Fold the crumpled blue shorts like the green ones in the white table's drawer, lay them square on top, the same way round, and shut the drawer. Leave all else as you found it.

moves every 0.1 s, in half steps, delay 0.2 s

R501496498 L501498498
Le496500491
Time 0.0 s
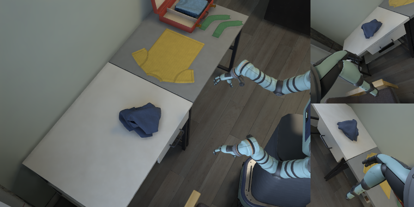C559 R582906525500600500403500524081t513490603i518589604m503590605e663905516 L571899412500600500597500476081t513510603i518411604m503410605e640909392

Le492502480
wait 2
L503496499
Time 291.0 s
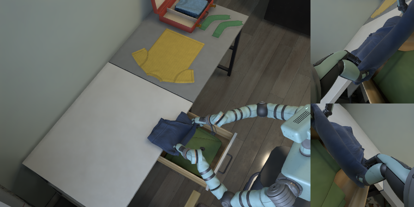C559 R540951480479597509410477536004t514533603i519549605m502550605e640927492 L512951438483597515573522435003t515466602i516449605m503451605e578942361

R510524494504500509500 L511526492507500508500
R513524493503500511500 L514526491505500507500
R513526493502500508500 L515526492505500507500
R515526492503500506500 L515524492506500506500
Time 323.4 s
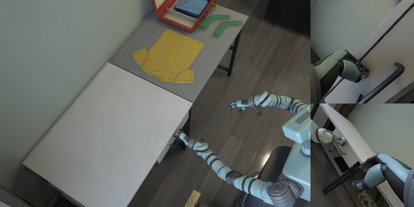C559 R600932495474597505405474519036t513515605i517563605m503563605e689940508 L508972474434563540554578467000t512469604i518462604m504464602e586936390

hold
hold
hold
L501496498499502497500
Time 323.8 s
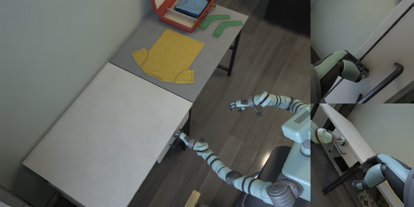C559 R600932496474597505405474519036t513515605i517563605m503563605e689940508 L508972474434563540554577467000t512468603i518461604m504463602e587937390

L514494491497502496500
L529488479496502495500t500497499
L548476462495502493500t500507501i501491502m499489503
L559464450493502492500t500525502i503474503m499476503e531554426
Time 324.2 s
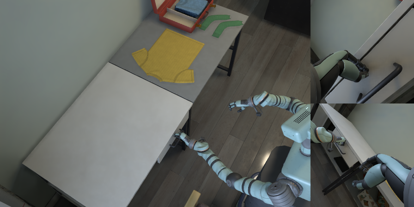C559 R599933496475597505405474519036t513515605i517563605m503563605e689940508 L511972473436566540556575465000t511467603i518459605m504458604e590942385

L557458444492506489500t500536501i500465501m500468501e501534412
L553458442491512484500i500465499m501471499e487516414
L545456440489514483500t501516499i498480497e480506419
L540452438486512484500t501506499i499489497e476496426
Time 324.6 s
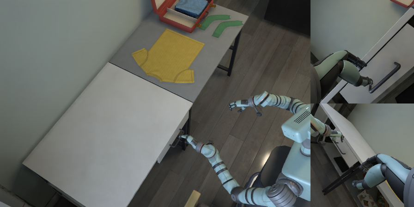C559 R600932496474597505405474519036t513515605i517563605m503563605e689940508 L522965463442572538560569460048t511494605i520434609m503431607e593950372

L538452437486512484500i499497498e475490432
L537450438486514484500e474486438
L539450439484514483500t501500500e470482446
L541450440483514482500t500499500e471476453
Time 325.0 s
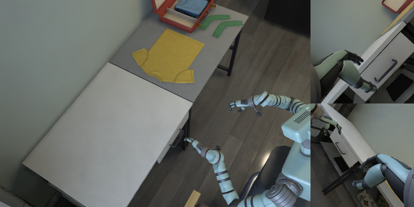C559 R599932496475597505405474519036t513515605i517563605m503563605e689940508 L532953448457583535563555446072t512503604i518419605m504419606e588950351

L538450441483514482500t500499500e471472457
L536448440483514482500
L536446440483514482500
L534448441482514483500
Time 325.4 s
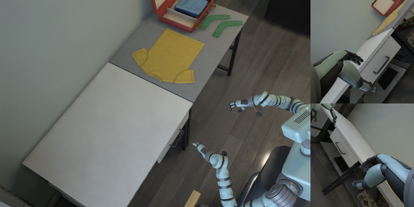C559 R599932496475597505405474519036t513515605i517563605m503563605e689940507 L541943435472592528563540433071t513503604i518419605m504419606e582944341

L525458452485510485500
L518468466490506490500
L510482481494502494500
L504492493
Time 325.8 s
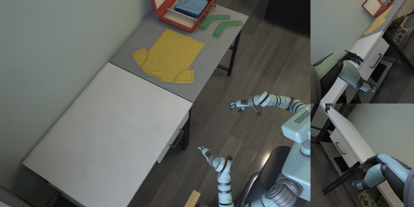C559 R599932496475597505405474519036t513515605i517563605m503563605e689940508 L548934424484596521560526424071t513503604i518419605m504419606e576938336

L501496498498500499500
hold
hold
hold
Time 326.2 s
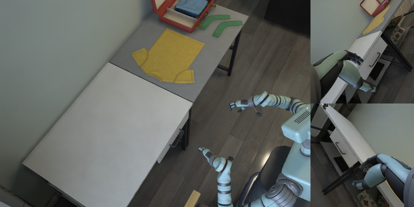C559 R599932496475597505405474519036t513515605i517563605m503563605e689940508 L548934424485597519560524424071t513503604i518419605m504419606e576937335

hold
hold
hold
hold
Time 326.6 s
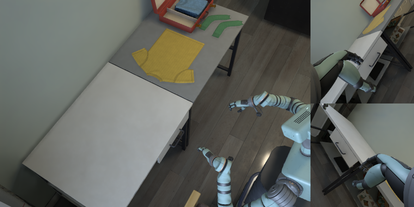C559 R599932496475597505405474519036t513515605i517563605m503563605e689939508 L548934424485597519560524424071t513503604i518419605m504419606e576937335

hold
hold
hold
hold
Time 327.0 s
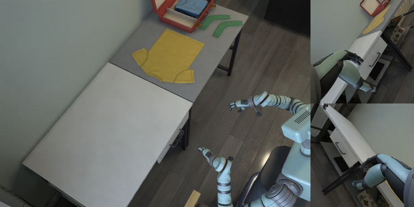C559 R599932496475597505405474519036t513515605i517563605m503563605e689939508 L548934424485597519560524424071t513503604i518419605m504419606e576937335

done
